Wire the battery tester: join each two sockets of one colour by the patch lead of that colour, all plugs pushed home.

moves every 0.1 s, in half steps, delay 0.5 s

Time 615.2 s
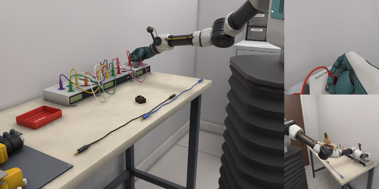C520 R482581612423559477471499596001t519535607i519557608m506546563r490543556l478542551e582537542

R498478493501500502500t499497500i499505501m500500502l500500502
R495474495i500501501m500500502r500500502l500500502
R495474495502500501500t500499500m500500502r500500502
R498480493502500501500t500501500i500499500m500500502r500500502
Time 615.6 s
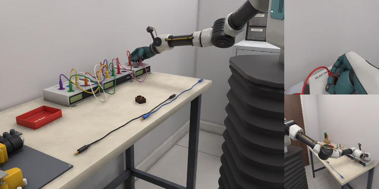C520 R482581611423559477471499596001t518535607i518557607m506544569r490542560l478540554e582537542

Rm500500502r500500502l501500501
R502494494
Rr500499501
Rl500499501
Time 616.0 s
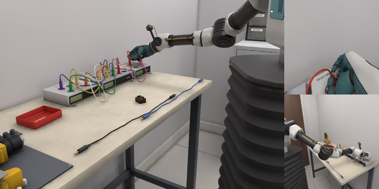C520 R481578611422559477471499596006t517532606i518562608m506544572r490541564l478540558e583537542

hold
hold
R504494493
hold
hold
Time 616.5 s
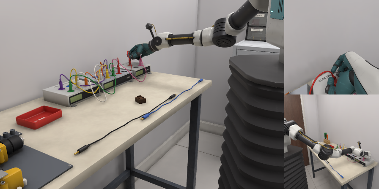C520 R480577611422559478471498596005t517533606i518562608m506544574r490540566l478539560e584537543

hold
R502496499t501504500i501495500
R504496501
Rt500503500i500495500
R503496497t500498500i501495500
R502498494t500497500i501495500
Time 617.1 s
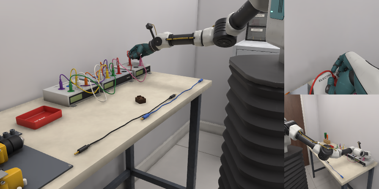C520 R480577611422559478471498596005t517533606i518562608m506544574r490540566l478539560e584537543

R502500494t500499500i500499499
R503506495499502498500t500503499i500499498m500500499r500500498l501501498
R504512493m500500497r500500497
R504516493t500503498i500498499r500500497l501500497
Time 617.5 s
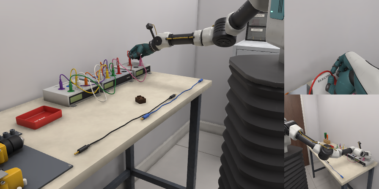C520 R481577612422559478471498596000t518536606i518556608m506544574r490540566l478539560e584536543

R506518493499500498500t499503499i500497499m500500497r500500497l500500498
R506524493t499503499m500500497r500500497l500500498
R504526493t499504499i500496499m500500497r500500497l500500498
R504530493497500495500i501496499m500500497r500500497l501501498
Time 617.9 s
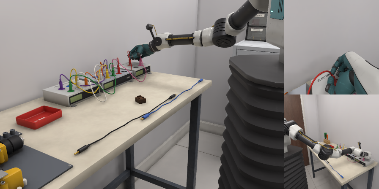C520 R481578611422559478472498596000t518535606i519554607m506544573r490540565l479539559e584537543

R506534491t499505498i501495498m500500497l501501498
R506536491m500500497r500501498l500501498
R506532491m500500497r500501498l500500498
R506518493499500498500l500501498
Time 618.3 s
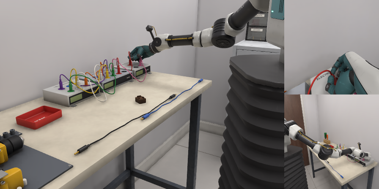C520 R481580611422559478472498596000t519536605i519554607m507544569r490540561l479540556e582537542

R505504495498500499500m500501498r500501498
R503502495
R503502495
R504502493500500500500r499502499
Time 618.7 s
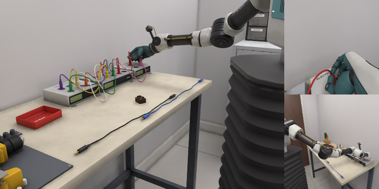C520 R481580611423559478471498596000t520536604i520554606m507544565r490540558l479541553e581537541

hold
hold
R503500495i500496498m500500501r500500501
R503498497500500500500t499500500i500502500m500499505r500498503l500500503
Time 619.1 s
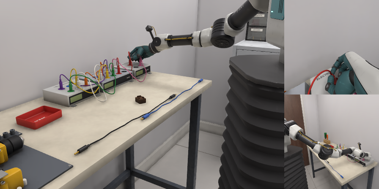C520 R481580611423559478471499596000t519536605i519553606m507545563r490541556l479541551e582537542

R503498497t499495501i499509501m500500506r500499505l501498507
R503494497t499493502i499511501m500499509r500499505l500499505
R507478496t498493502i498509501
R511458490t499496501i499504500m500499504r500500502l500500502
R509434475503498497500t500499500i500501500r500500502
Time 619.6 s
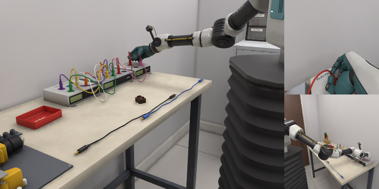C520 R481580611422559478471499596000t519536605i519553607m507545563r490543556l478542551e582537542

R502422455504496493500r500500502
R488420429505496489500i500499500r500500502
R474426410503496488500l500499501
R463436397503496488500r500499501
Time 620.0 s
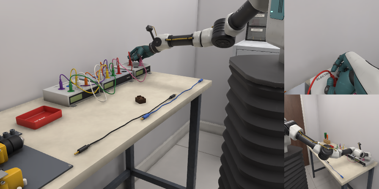C520 R481579612423559478471499596009t518530607i518564608m507544573r490541562l478540557e583537542

R456448393503494488500r500499501l501499501
R451458390505494489500
R449464389505494489500
R447470389503494488500
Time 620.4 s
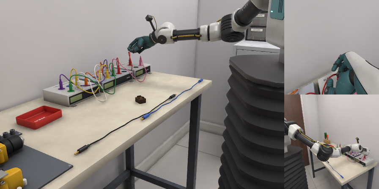C520 R481566604426563478470498595010t518529607i518565608m507543574r490541564l478540559e593532547

R446476391503496488500
R446484391502496492500
R449492395501498496500
R456500410
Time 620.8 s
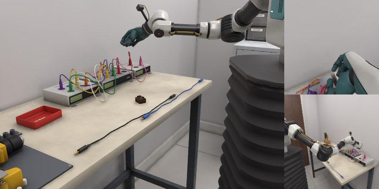C520 R473556584432569478467498594010t518529607i518564608m507543574r490540566l479539560e591534546

R462506424
R475514448
R484518465
R494514482
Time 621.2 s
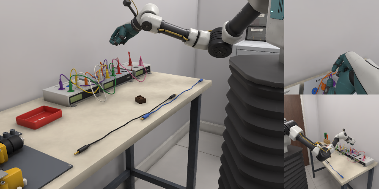C520 R463552563437574477464498593010t518529607i518564608m507543574r490540566l479539560e576547531

hold
hold
hold
hold
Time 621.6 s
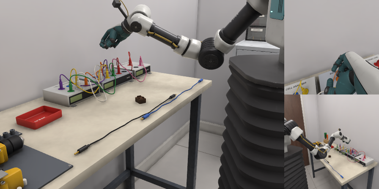C520 R455553548438575477464498593010t518529607i518564608m507543574r490540566l479539560e565553516

hold
R502496501
hold
R502496501
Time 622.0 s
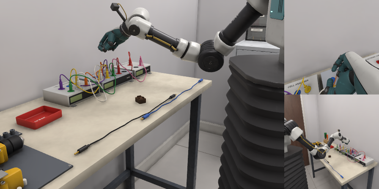C520 R454556546438575477464498593010t518529607i518564608m507543574r490540566l479539560e564555514

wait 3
B498499503
B493496513
B485492528
B477487543
B471483555
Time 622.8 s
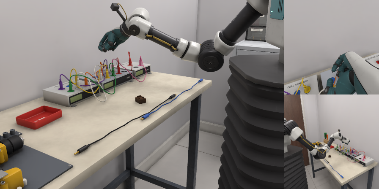C520 R454556547438575477464498593010t518529607i518564608m507543574r490540566l479539560e564554514

B467480563
B463477570
B462476573
B462477573
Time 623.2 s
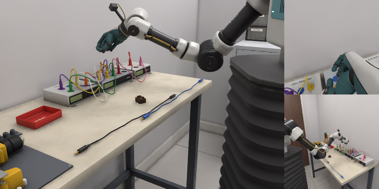C520 R452556542439575475460498592010t518529607i518564608m507543574r490540566l479539560e564554514

B464478569
B467480563
B472483554
R501498498 B478488541
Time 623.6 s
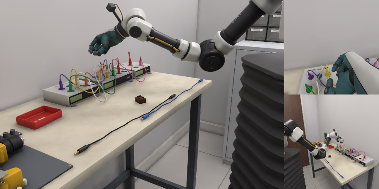C520 R449555522444575464444498583010t518529607i518564608m507543574r490540566l479539560e564554515

B486492527
B494496513
hold
hold
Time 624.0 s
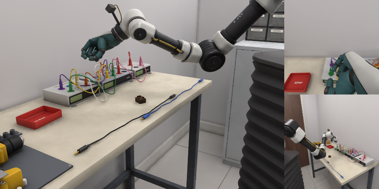C520 R449556497453575453428498569010t518529607i518564608m507543574r490540566l479539560e562554514

hold
hold
hold
R507502483502498499500
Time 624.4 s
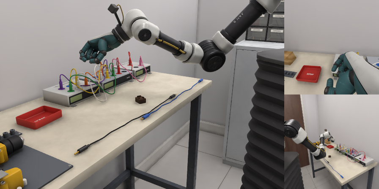C520 R451555487457575449422498563010t518529607i518564608m507543574r490540566l479539560e562555513

R506512462505498497500
R508522440505498495500
R511528426505498495500
R515536413505498495500
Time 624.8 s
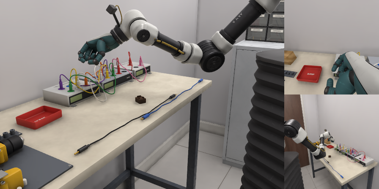C520 R450556486458575449422498563010t518529607i518564608m507543574r490540566l479539560e562554513

R515542403505498495500
R515544398505498495500
R515546396505496495500
R515544396505496497500
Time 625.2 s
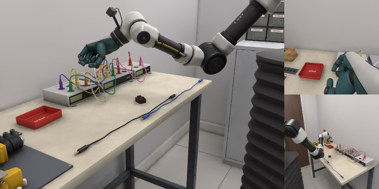C520 R451558481459577450421498562010t518529607i518564608m507543574r490540566l479539560e562556507

R517544397505498497500
R516542399505498497500
R516544399505498495500
R515542403505498495500
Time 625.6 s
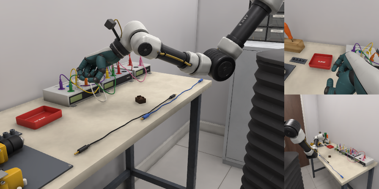C520 R453567463463580453420499561010t518529607i518564608m507543574r490540566l479539560e565558489

R514540407505498495500
R511534418505496497500
R512528433505496495500
R509520451505498495500
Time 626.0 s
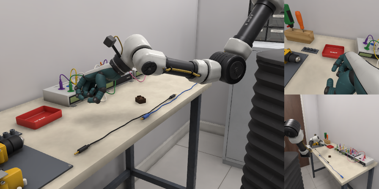C520 R456577443466583455419499559010t518529607i518564608m507543574r490540566l479539560e568556473

R508512463505498497500
R506506479502498499500
hold
hold
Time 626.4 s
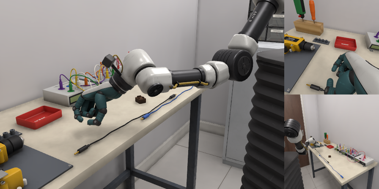C520 R458585425470585457418500557010t518529607i518564608m507543574r490540566l479539560e568550462

R502496501500500500500
R502496501
R501502498
R499516498500498500500
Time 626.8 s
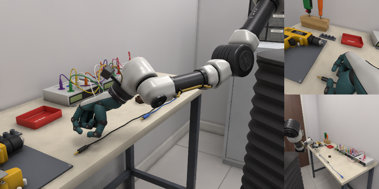C520 R459589417473587460417500556010t518529607i518564608m507543574r490540566l479539560e566546457

R499528498
R500532500
R501528498
R502524501
R502516501
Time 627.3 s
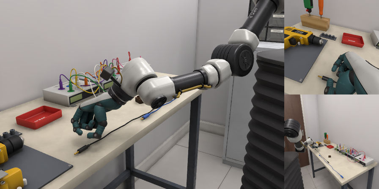C520 R459590417473587460417500556010t518529607i518564608m507543574r490540566l479539560e566546457

R502510501
hold
R502500499
hold
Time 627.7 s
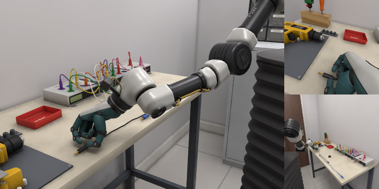C520 R459596417473587459417500555010t518529607i518564608m507543574r490540566l479539560e564545458

hold
R502496501t500505500i501495500
hold
Ri501495500
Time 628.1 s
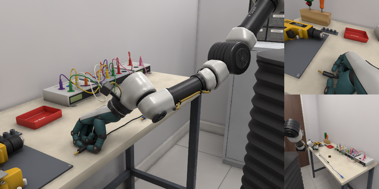C520 R459599417473587459417500555010t518529607i518564608m507543574r490540566l479539560e564545458

Ri500495500
R504496499t499502500i500495500
Rt500498499i500499499
Rt500500498i500498498m500500499r500500499l500500499
R502496499t501502498m500500497r500500497l500500497
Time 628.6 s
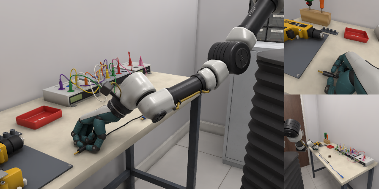C520 R459599417473587459417500555004t518533607i518560608m507543574r490540566l479539560e564544458

Rt500504499i500497499l501500497
Rm500500497r500500497
Ri501496499m500500497r500500497l501501497
R502492501t500506497i501493497m500500497
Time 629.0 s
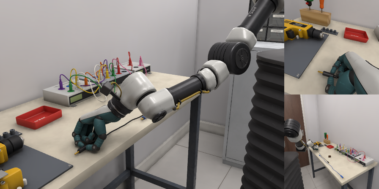C520 R459599417473587459417500555003t518533606i518557608m507543574r490540566l479539560e564545458

R502488501t501511495i502489494m500500497r500501497l500500498
R506480502502498499500t502513493i503488492m500500497l500500498
R509472506505498497500t502514493i503487492m500500497r500501498
R517458521514498495500t501510496i502490495m500500497r500501498l500501498
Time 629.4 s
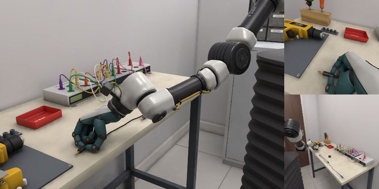C520 R459599417473587459417500555001t518534606i519557608m507543570r490540562l479539557e564545458

R528448543523498490500t500506498i501494497m500501498r500501498
R538436558533496486500
R545432566538496483500t500507496i501492495m500501499r499501499l500501499
R547432566540494482500t501509495i502491494r499501499
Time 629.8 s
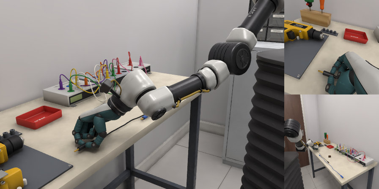C520 R459597417474588460416500555000t518535606i519556608m507543566r490541559l479540554e564545458

R547434566540496482500t501510495i502490494l500501499
R549436573538496481500t501512494i503488493r500501499
R551442580538496483500t501513493i503487492
R553448589535496484500t501514493
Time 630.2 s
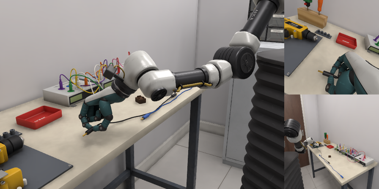C520 R464587426481595474415497553000t518535606i519556608m507544563r490542557l479540552e568548458

R554454593535496484500
R555456595533496484500
R555458595533496484500
R555458595533496484500
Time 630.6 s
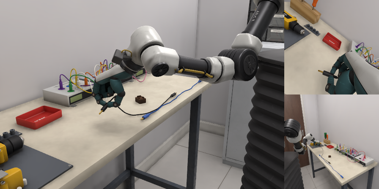C520 R474575441493600499413495549000t518535606i519556608m507545563r490543556l478542551e570550459

R555458595535496484500
R555458597535496484500
R553462597535496486500
R548468600533498486500
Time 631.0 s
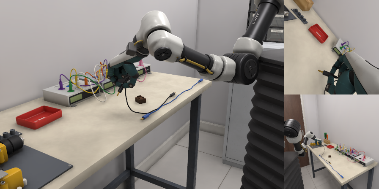C520 R484567460503598520411493545000t518535606i519556608m507545563r490543556l478542551e573554462

R543478604533498486500
R537484609533496486500
R535488611533496486500t500509495i502490493
R533490610533496486500t500505498i502493496m500501499
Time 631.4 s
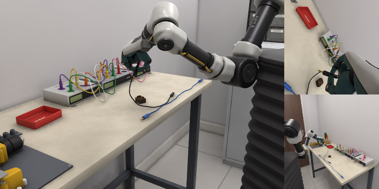C520 R495559479511590542409493541000t518535606i519556608m507545563r490543556l478542551e575558469

R533490610531496485500
R518494610528498487500
R496498609523498490500t500506497
R474504605518498494500
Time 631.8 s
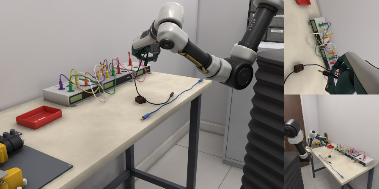C520 R503555501518578560407493537000t518535606i519556608m507545563r490543556l478542551e577563482

R460510605514498495500
R451512605512498495500t501508496i501492495m500500501
R450512605509498496500t501509495i501490494
R448512602509498496500t501511495i500489493
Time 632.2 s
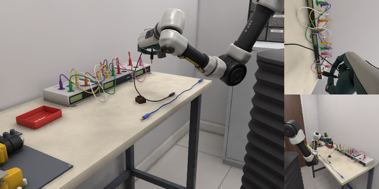C520 R508553524523562575406494533001t518535607i520556608m507546562r490543556l478542551e579566503

R448512604509500496500t502512494i500488492
R446516602509498498500t502514492i497488491
R441522596506498500500t504514492i498488491
R439530589
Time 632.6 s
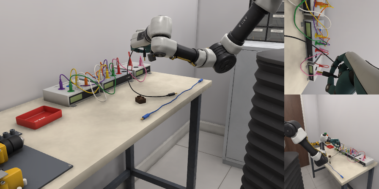C520 R500556545525554581405496532001t518535607i521556608m507546562r490543556l478542551e577559527

R437534581
R449534561
R468532533
R487530511
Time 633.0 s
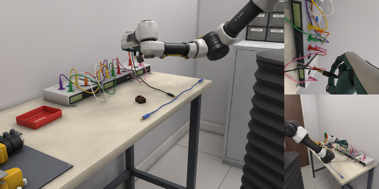C520 R489559566526548584405496531000t517535606i520555608m507546563r490543556l478542551e574550541

R498526499502498501500t502512494i503489493
R502522499t501507497i501493496m500500499
R503518497t501506498i501494497
R502512499t500506497i501493497
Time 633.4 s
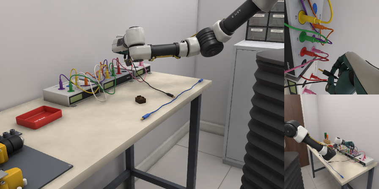C520 R478565581526548584405496532000t518535606i519555608m507546563r490543556l478542551e569546541

Rt500507497
hold
hold
hold
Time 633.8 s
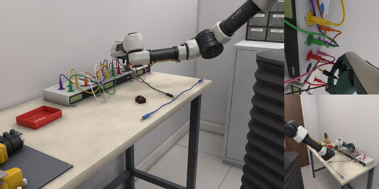C520 R477571582526547584405496531000t518535606i519555608m507546562r490543556l478542551e568547538

hold
R502502499t501508496i502492495m500500501
R502508501503500497500
R502514501505500497500
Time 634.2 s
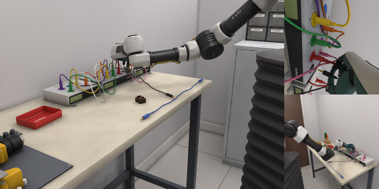C520 R477572582525547584405496531001t518535606i518555609m507546562r490543556l478542551e568548538

R502516501505500497500
R502514501
R502510501502500499500t501509495i501490494
R502508499t501511494i501489493
R501506496t501513494i502488493
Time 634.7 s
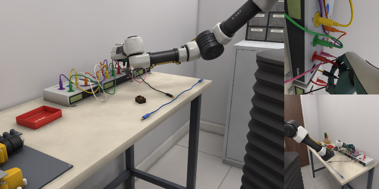C520 R477574582526546585405497531001t518535606i519555608m507546563r490543556l478542551e568548537

R498504493t501514492i501486491
R498504491t503516491i498486491
Ri500485490
R501500496t505516491
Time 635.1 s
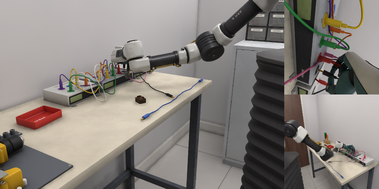C520 R477577582526544586405497531000t518535606i519555608m507546563r490543556l478542551e567549535

hold
hold
R501494498
R502488499
